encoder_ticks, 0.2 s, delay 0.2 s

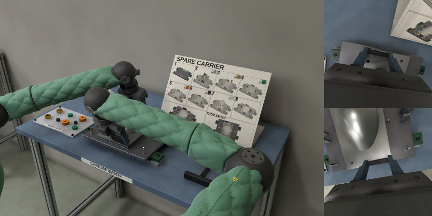R joints 96 10 -84 103 -108 95 89, 703 211 84, 41 2 -91, 5 -100 0, 55. L joints 88 47 -75 95 -108 88 49, 911 287 87, 40 2 -92, 5 -100 0, 55. Torso joints 473. Base. Camera 12 -466 726, 72 51 -48, 57 -82 -1
3136,2156,1092,3223,818,3132,3061,55,3052,2584,1194,3131,815,3051,2605,55,473,0,0,2048

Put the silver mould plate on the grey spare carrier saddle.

3129,2157,1088,3224,815,3129,3062,45,3044,2585,1192,3132,811,3046,2609,45,473,0,0,2048
